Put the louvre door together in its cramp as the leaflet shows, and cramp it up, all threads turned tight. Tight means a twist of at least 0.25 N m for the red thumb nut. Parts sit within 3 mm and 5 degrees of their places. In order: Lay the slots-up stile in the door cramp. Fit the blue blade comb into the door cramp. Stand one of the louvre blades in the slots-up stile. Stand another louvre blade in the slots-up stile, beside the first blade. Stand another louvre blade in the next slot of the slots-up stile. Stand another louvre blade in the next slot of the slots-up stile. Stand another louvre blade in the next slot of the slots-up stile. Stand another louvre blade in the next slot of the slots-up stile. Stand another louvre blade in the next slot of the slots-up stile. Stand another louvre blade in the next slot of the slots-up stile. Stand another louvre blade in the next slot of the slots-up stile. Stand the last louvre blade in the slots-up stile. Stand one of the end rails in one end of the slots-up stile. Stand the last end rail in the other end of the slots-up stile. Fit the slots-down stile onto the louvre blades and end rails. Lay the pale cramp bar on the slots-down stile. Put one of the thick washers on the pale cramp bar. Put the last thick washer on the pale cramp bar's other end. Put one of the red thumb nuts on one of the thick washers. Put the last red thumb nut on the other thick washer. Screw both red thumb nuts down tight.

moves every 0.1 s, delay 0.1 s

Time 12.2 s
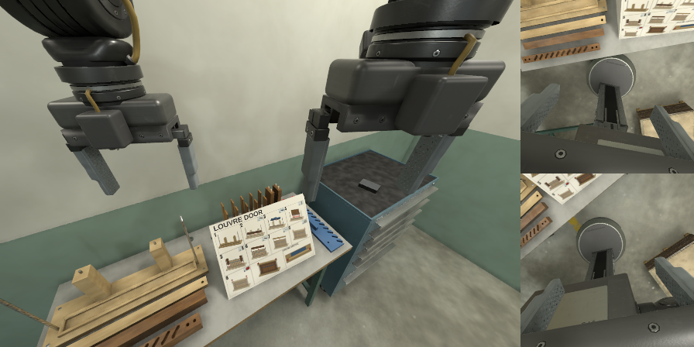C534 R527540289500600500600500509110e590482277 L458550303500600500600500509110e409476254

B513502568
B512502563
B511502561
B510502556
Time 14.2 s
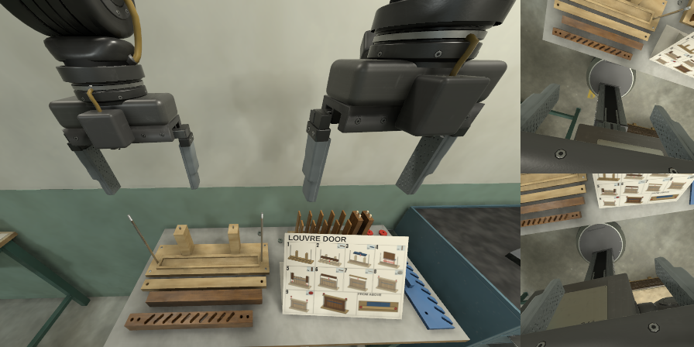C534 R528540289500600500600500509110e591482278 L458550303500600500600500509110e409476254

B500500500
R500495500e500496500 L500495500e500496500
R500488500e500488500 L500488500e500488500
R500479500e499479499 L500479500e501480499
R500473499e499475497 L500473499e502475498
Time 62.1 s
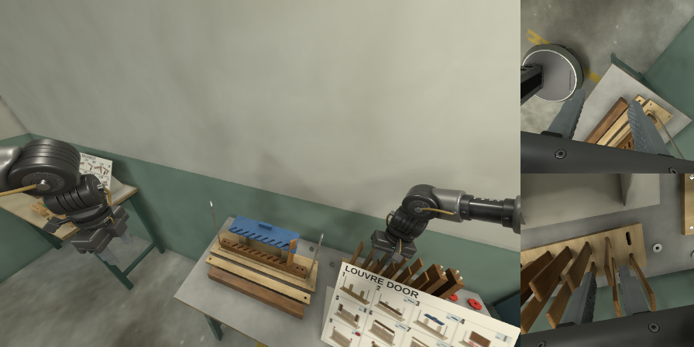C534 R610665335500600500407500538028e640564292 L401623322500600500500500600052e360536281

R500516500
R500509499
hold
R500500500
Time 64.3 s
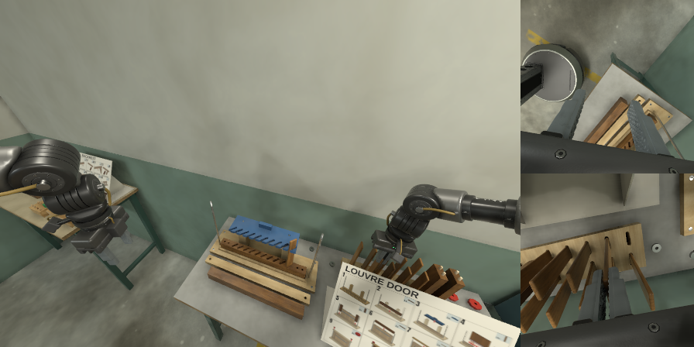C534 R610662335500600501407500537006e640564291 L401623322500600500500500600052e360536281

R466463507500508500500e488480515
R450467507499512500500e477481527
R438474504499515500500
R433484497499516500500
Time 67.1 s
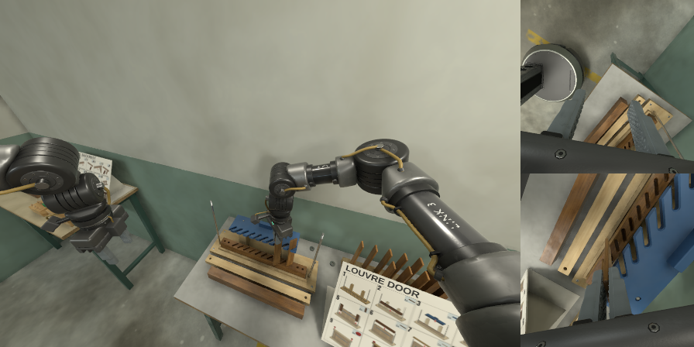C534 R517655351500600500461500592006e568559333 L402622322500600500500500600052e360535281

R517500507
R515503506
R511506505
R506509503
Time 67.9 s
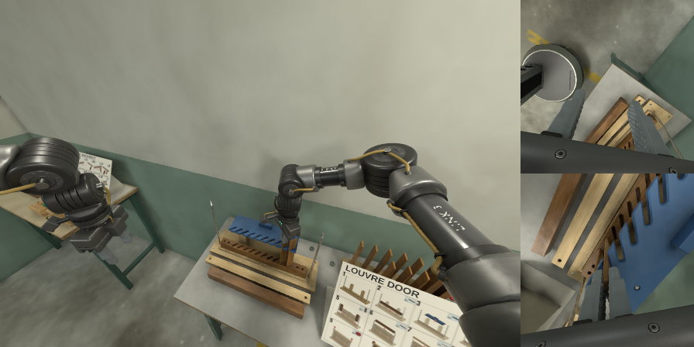C534 R524659354500600500461500592006e574562332 L401622322500600500500500600052e360535281

hold
hold
hold
R501503500500500500522
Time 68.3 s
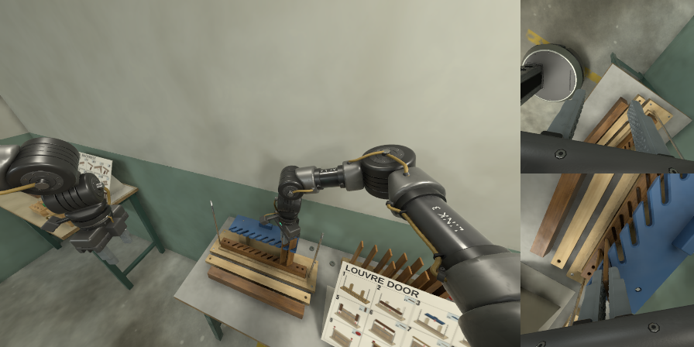C534 R524659354500600501461499592006e573563333 L402622322500600500500500600052e360535281

hold
hold
hold
hold
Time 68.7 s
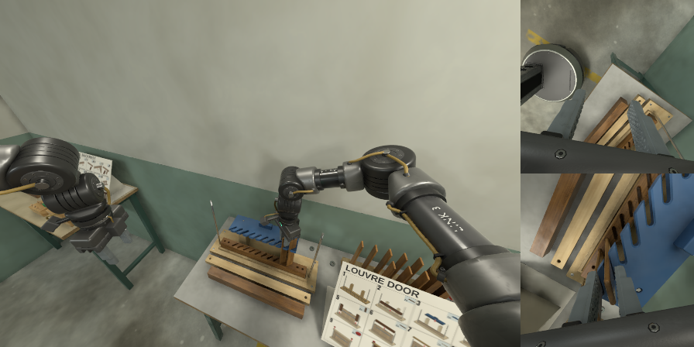C534 R524660354500600501461500592027e574563332 L402622322500600500500500600052e360535281

hold
R499497500
R499487500
R500475500500499500500e502481499
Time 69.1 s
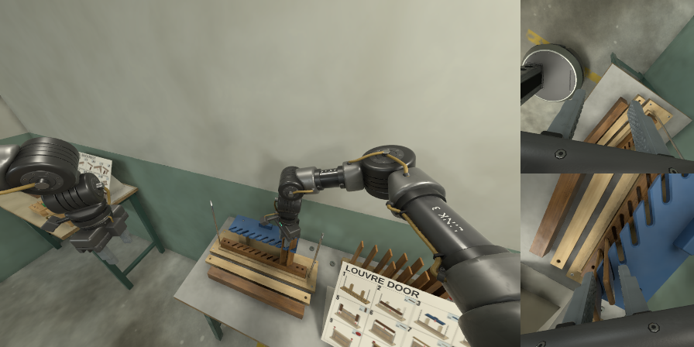C534 R524660354500600501461499592028e574563332 L401622322500600500500500600052e360535281

R502465500500496500500e505472498
R506462500499491500500e508471497
R520467503499484500500e519474495
R537475506500479500500e531478492
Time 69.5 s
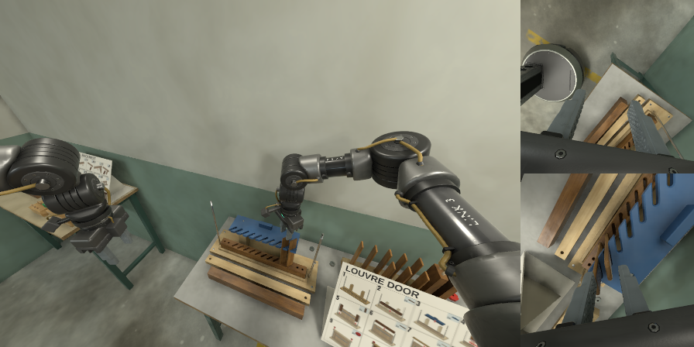C534 R525647354500600500454500589028e575555332 L402622322500600500500500600052e360536281

R555486507500479500500e545483488
R567493505500482500500e553489484
R572499500500485500500e558493480
R572502494500486500500
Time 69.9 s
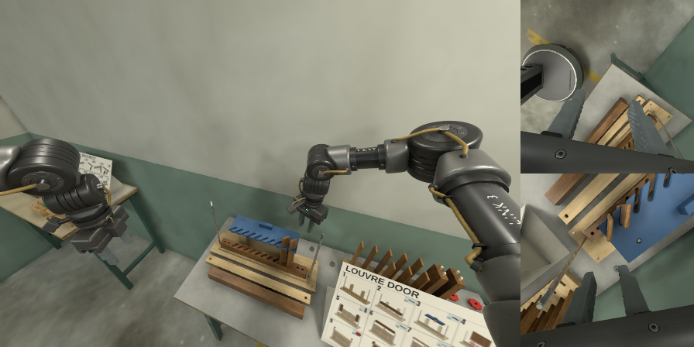C534 R546642356500600501433499574028e591547327 L402622322500600500500500600052e360536281

R570504487500485500500
R568506482500485500500
R567507478500485500500
R567507475500486500500e551501462
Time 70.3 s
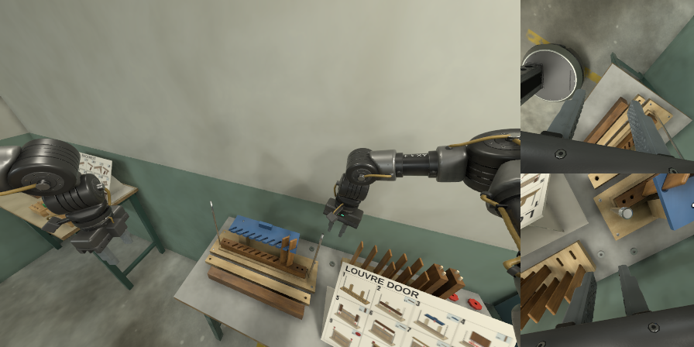C534 R573644351499600501419499559028e613548317 L402622322500600500500500600052e360536281

R567508473500487499500e549505459
R567509472500489499500e549515455
R566510473500491499500
R565512474500492500500
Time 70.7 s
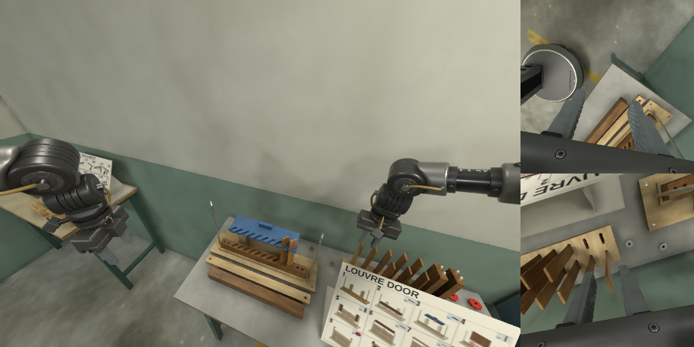C534 R601648339500600501410500544028e636553296 L401622322500600500500500600052e360536281

R560516477500494500500
R551520480500495500500
R533524487e513517480
R516524495e506517492
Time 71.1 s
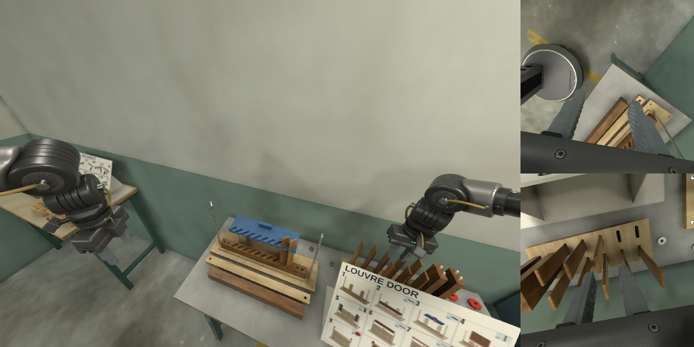C534 R620654331499600501407499538028e645557284 L401622322500600500500500600052e360536281

R504516499
hold
hold
hold
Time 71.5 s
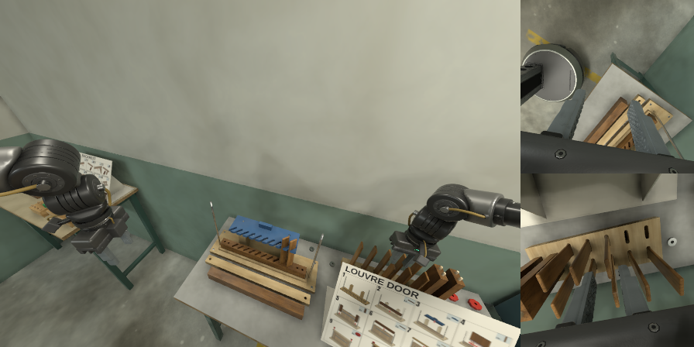C534 R622659330500600501407500537028e646562281 L401623322500600500500500600052e360536281

hold
R500510500
R500520500
R500527500
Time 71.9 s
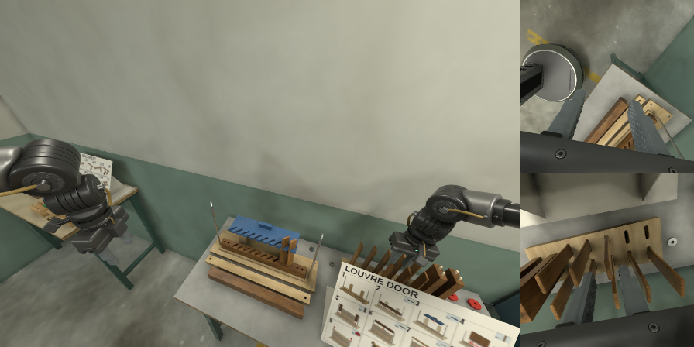C534 R622661330500600501407500538028e646562282 L401623322500600500500500600052e360536281

R500526500e497515505
R500522500e497513505
R500516500e498510503
R500508500
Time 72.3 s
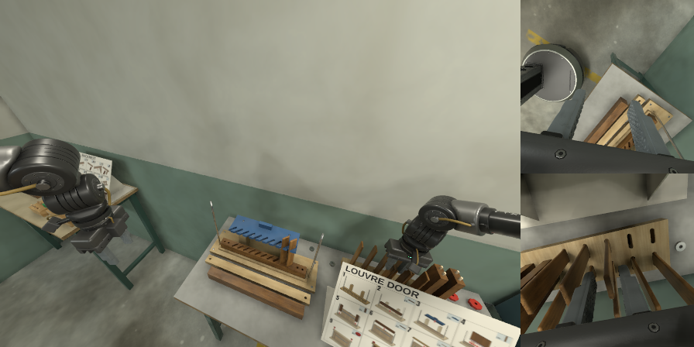C534 R622671330500600500407500538028e645567284 L401623322500600500500500600052e360536281

hold
hold
hold
R500500500500500500472
hold
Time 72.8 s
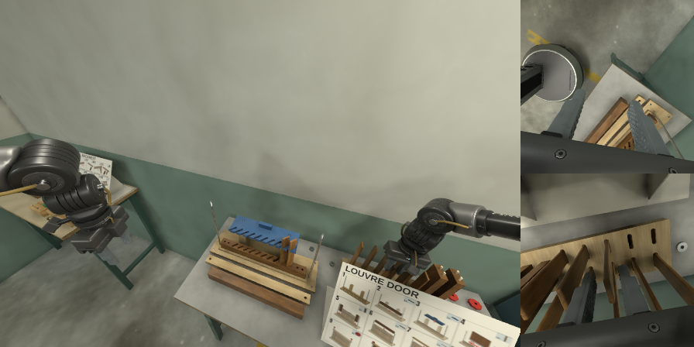C534 R622672330500600501407500538028e645568285 L401622322500600500500500600052e360536281

hold
hold
hold
hold
R500493500
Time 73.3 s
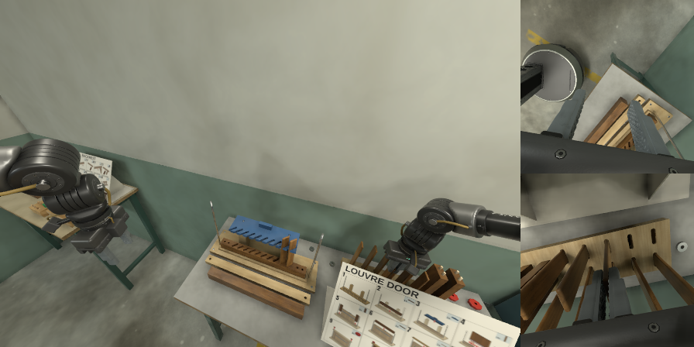C534 R622672330500600501407500538006e645568285 L401622322500600500500500600052e360536281

R500482500
R499471500
R498465500
R492462502499502499500
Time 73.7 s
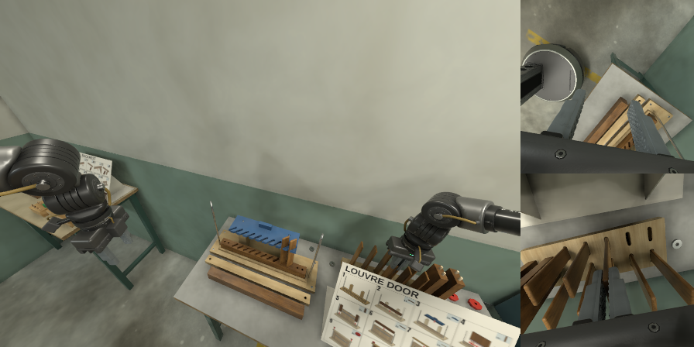C534 R622665330500600501407499538006e646566283 L401622322500600500500500600052e360536281

R482460506499505499500
R466462511499510500500
R448468514500514500500e482483529
R436477514500517500500e470479541
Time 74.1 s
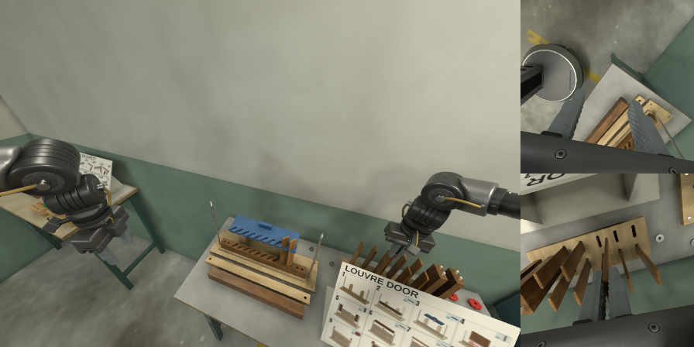C534 R613650333500600501411500546006e645561284 L401622322500600500500500600052e360536281

R429484512500518500500e465481545
R428490505499518500500e462486544
R426493498500518501500e458487542
R427495490500517501500e454485540
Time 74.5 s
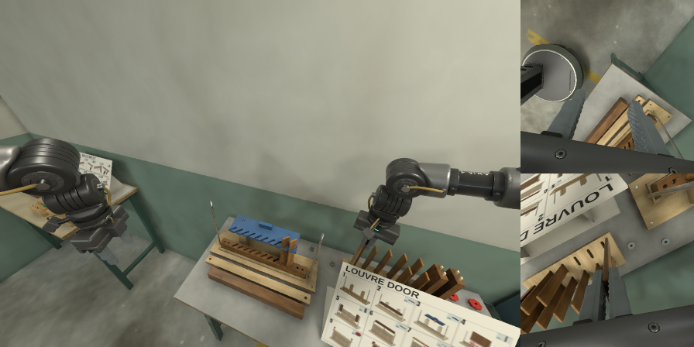C534 R587644337501600500424500565006e633554300 L402622322500600500500500600052e360536281

R429496484500515501500e451486537
R429499483499514501500
R428503486499512500500
R427508495500511500500
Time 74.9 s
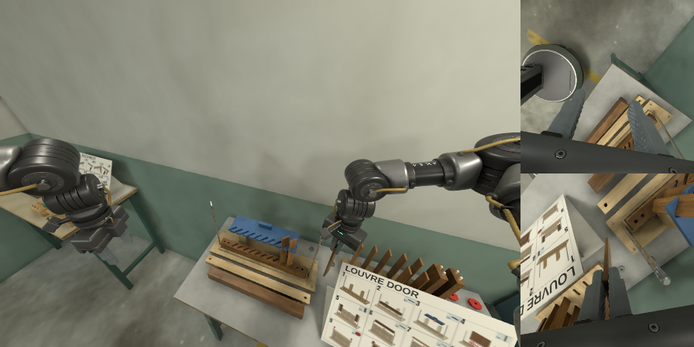C534 R559643333500600500439500579006e615549316 L401622322500600500500500600052e360536281

R428512506500510500500
R431515516500509501500
R433517524500508501500e433513519
R437518530501508501500
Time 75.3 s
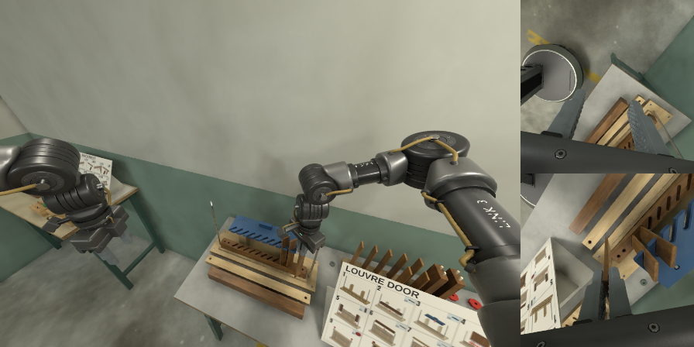C534 R532648336501600500449501586006e590553328 L402622322500600500500500600052e360536281

R440517534501508500500
R449514533501507500500
R462510529501506501500
R478506520501505501500
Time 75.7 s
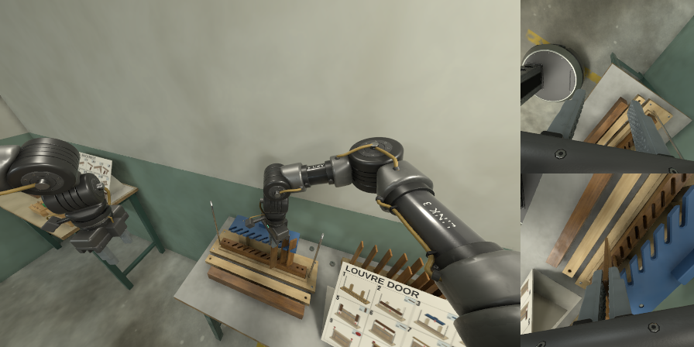C534 R510654348501600500458501591006e565558333 L402622322500600500500500600052e360536281

R492502511
hold
R502499501
hold
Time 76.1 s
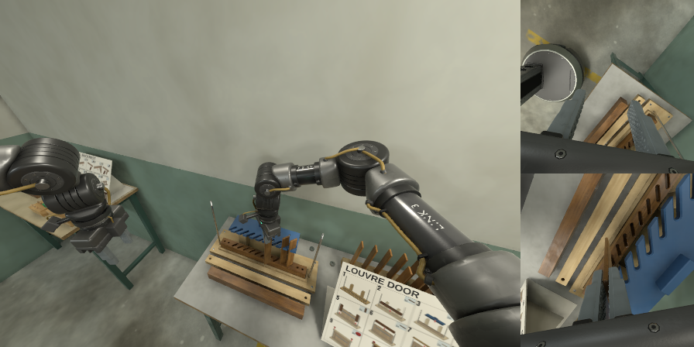C534 R506655352500600500461500592006e558560333 L401622322500600500500500600052e360536281

hold
R504500502
R510500505
R514500507
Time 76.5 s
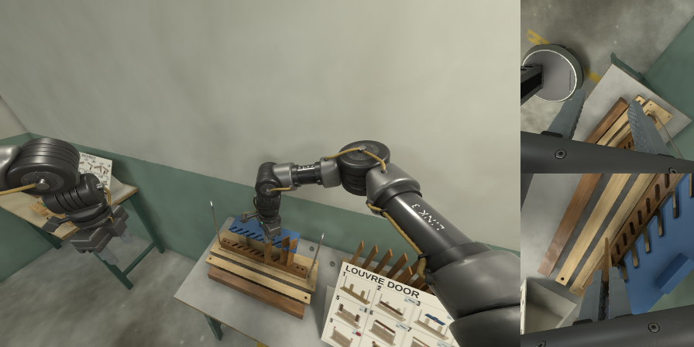C534 R507655352500600500461500592006e559560333 L402622322500600500500500600052e360536281

R516499507
R517499507
R518500507
R515503506
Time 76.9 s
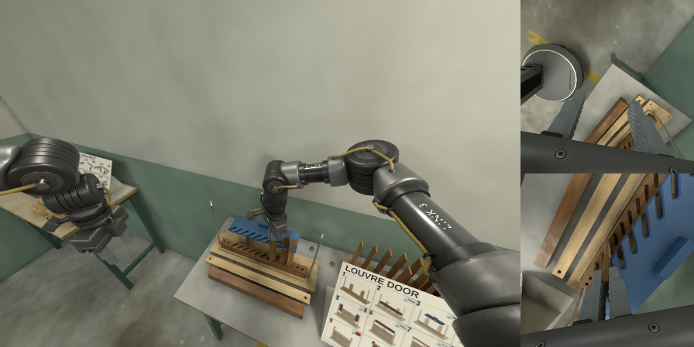C534 R514655356500600500461500592006e565560333 L401622322500600500500500600052e360536281

R511506505
R506508503
R503510501
R501511500e497503500
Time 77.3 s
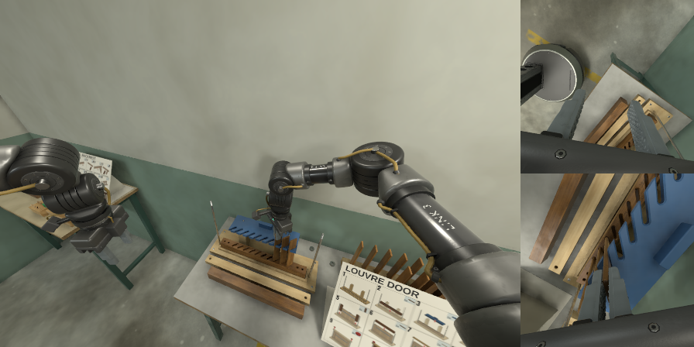C534 R517657357500600500461500592006e567561333 L401622322500600500500500600052e360536281

R500510500e497503501
R500506500
hold
hold
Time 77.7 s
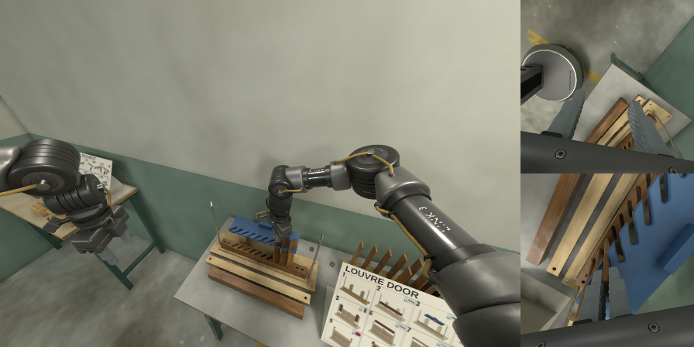C534 R517661357500600501461500592006e566563333 L402623322500600500500500600052e360536281

hold
hold
R500502500500500500522
hold
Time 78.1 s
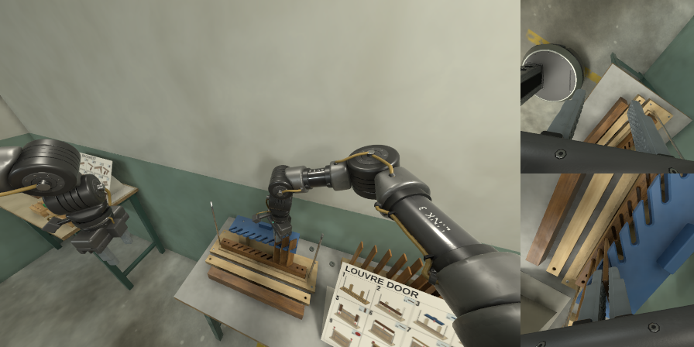C534 R517660357500600501461499592007e566563333 L401623322500600500500500600052e360536281

hold
hold
hold
hold
R501493500
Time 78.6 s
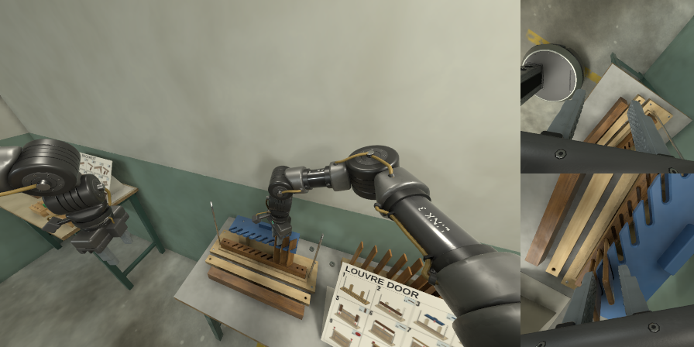C534 R517661357500600501461499592028e566563333 L401623322500600500500500600052e360536281

R501481500
R501468500500499500500
R503461500500496500500
R513462501500489500500
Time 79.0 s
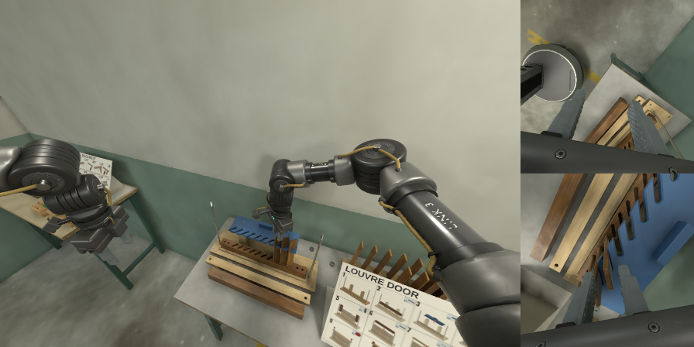C534 R517653357500600501460499592028e567559333 L401623322500600500500500600052e360536281

R529469502500480500500
R549479503500475499500
R564489501499477500500e553482488
R573496498499482500500
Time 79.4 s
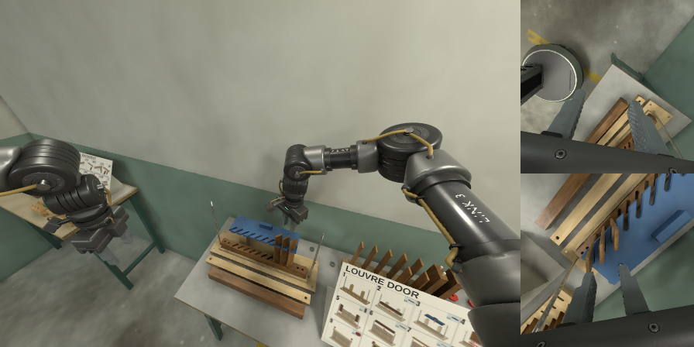C534 R530642358501600501438499579028e577550331 L402623322500600500500500600052e360536281

R576499494500485500500
R574500490500488500500
R573501486500489500500
R572503482499489500500e557498469
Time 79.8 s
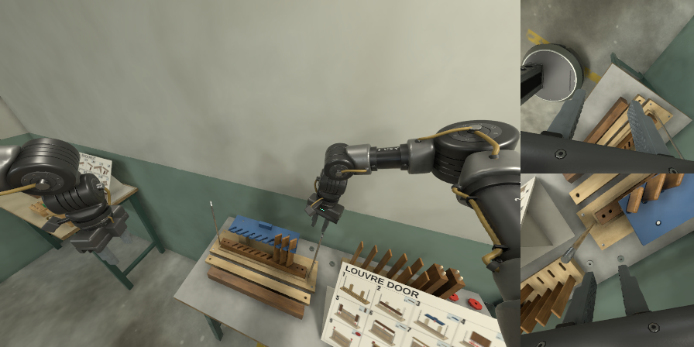C534 R562641354500600501423499564028e606546320 L401622322500600500500500600052e360536281

R572504479500489499500
R571506477500490499500
R570507475500490500500
R569508473500490500500e550514454
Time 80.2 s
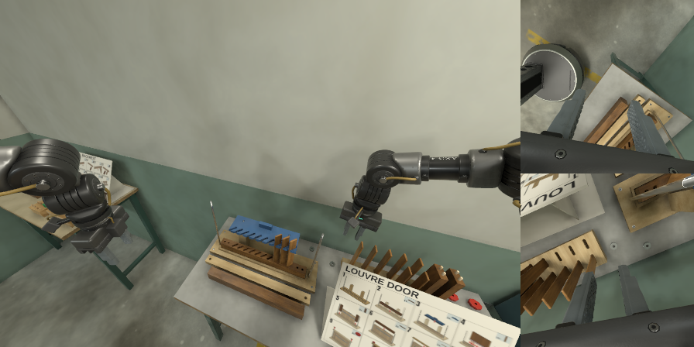C534 R586643346500600501416500554028e622546309 L401623322500600500500500600052e360536281

R569508472500491500500e548518450
R569510471500492499500e542518449
R568511472500493499500e536516450
R564516473500494500500
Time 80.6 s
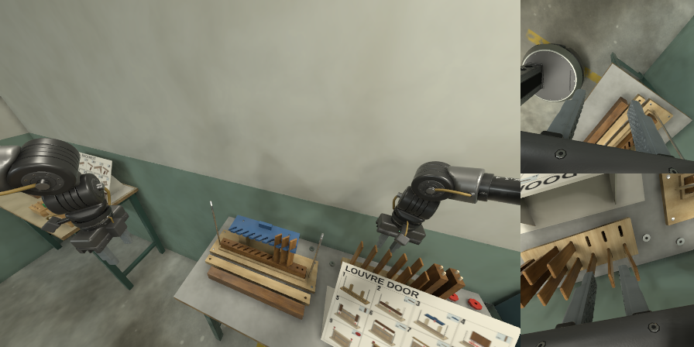C534 R615647334500600501409500542028e643553285 L401622322500600500500500600052e360536281

R559520476500495500500
R545525481e515521472
R526526489500498499500e507518486
R510521496e502513497
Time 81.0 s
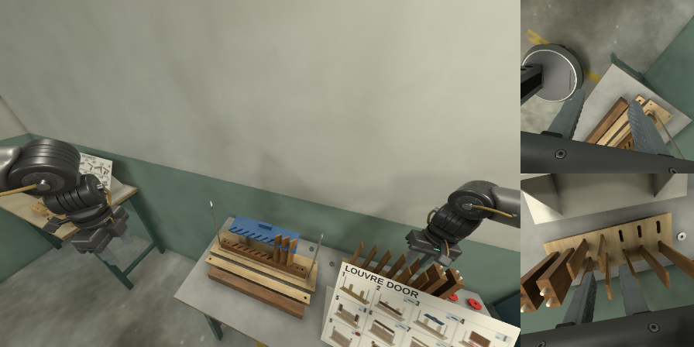C534 R632655326499600501408499538028e649560274 L401623322500600500500500600052e360536281

R502511500
R499502501
hold
hold
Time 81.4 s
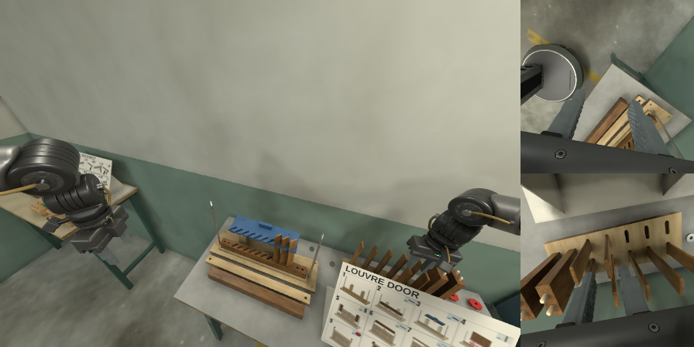C534 R634659325500600500407500537028e650562273 L402622322500600500500500600052e360536281

R500510500
R500520500
R500527500
R500525500e497512507
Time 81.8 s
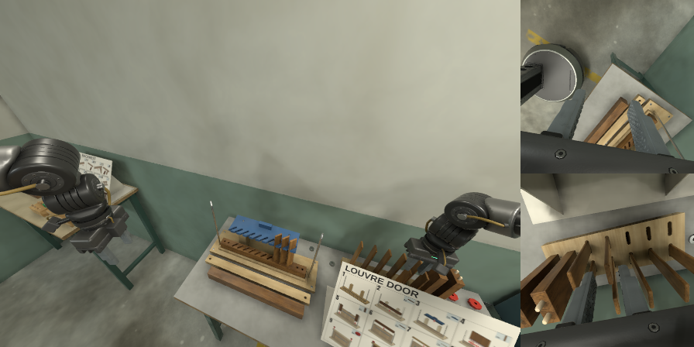C534 R634664326500600500407500537028e649563275 L401622322500600500500500600052e360536281

R500521500
R500516500500501500500
R500509500
hold
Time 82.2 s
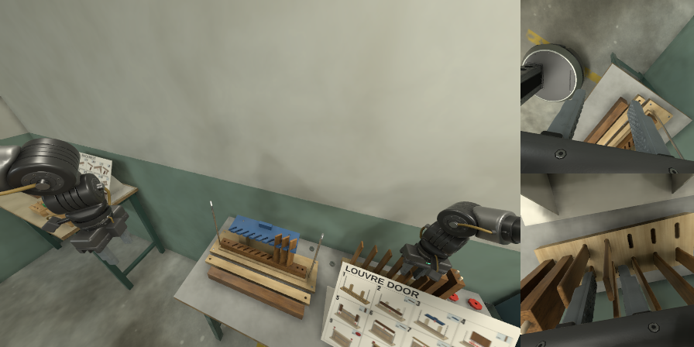C534 R634672326500600500408500538028e648567278 L401622322500600500500500600052e360536281

hold
hold
R500499500500500500472
hold
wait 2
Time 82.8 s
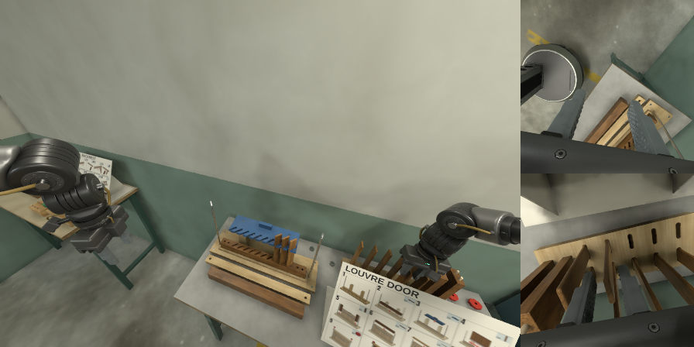C534 R634672326500600500408500538026e648567277 L401622322500600500500500600052e360536281

hold
hold
R500494500
R500482500
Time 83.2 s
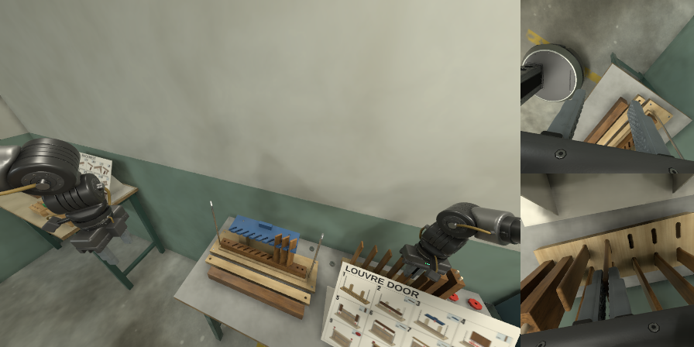C534 R634672326500600500408500538006e648567277 L401622322500600500500500600052e360536281

R499471500
R498467500
R488465502500504500500
R474463506500510500500
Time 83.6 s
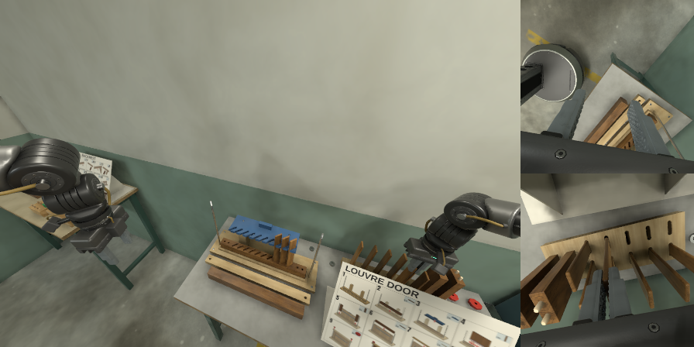C534 R633661326500600501408500539006e650565274 L401622322500600500500500600052e360536281

R456464510500516500500
R442468513499521500500
R431474513499523500500e475480543
R427479512499523500500e469476548
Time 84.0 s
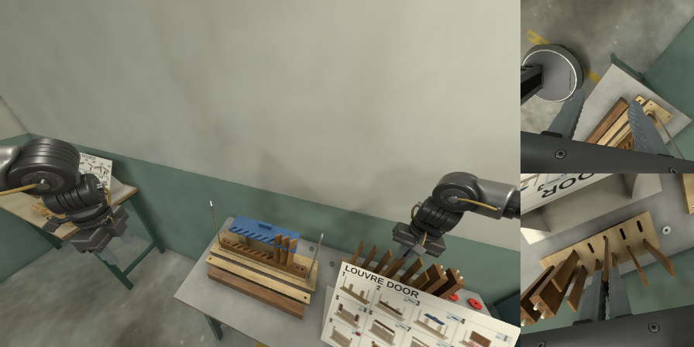C534 R616648330500600501419500558006e647561279 L401622322500600500500500600052e360536281

R426483509500522500500e463474549
R426487506500520501500e460478547
R426491503500518501500e456482546
R425495500500515501500
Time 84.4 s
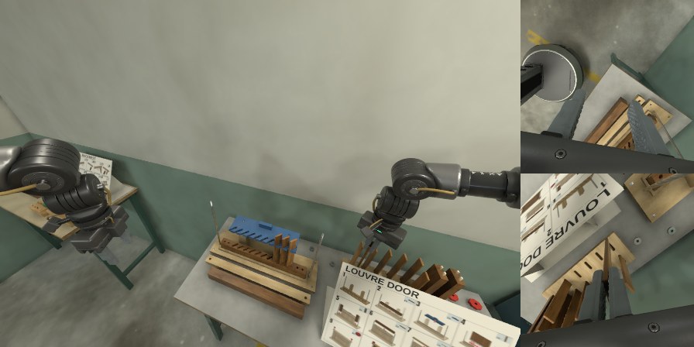C534 R588642334501600501438500578006e635552298 L402622322500600500500500600052e360536281

R424499497499513500500
R424502495499510501500
R424505495500508501500e436502539
R424507495500506501500e432504535
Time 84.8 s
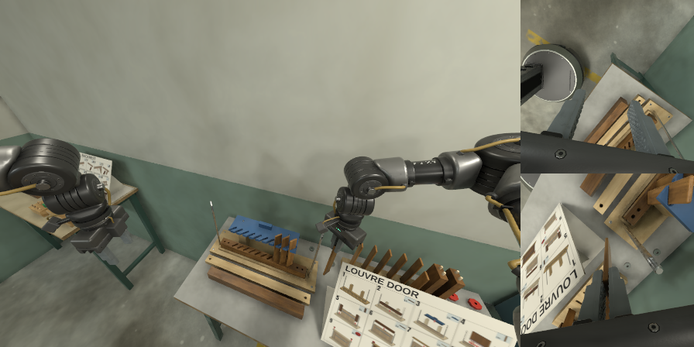C534 R559642333501600500451501587006e615549316 L401622322500600500500500600052e360536281

R425509498500505500500e429505531
R425512502500505500500e429509526
R428514511e428512519
R431516521501503501500e432514513
